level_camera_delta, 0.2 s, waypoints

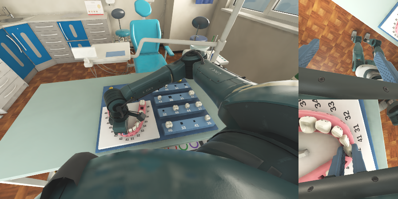R -111 474 235, 0 100 0, 7 0 -100, 15. L -444 68 47, 0 100 0, 86 0 50, 110. Base. Head -30 48. Camera 538, 0 74 67, 100 0 0

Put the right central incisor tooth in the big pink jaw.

R501503500500500500493 L500500500 B500500500 E501500
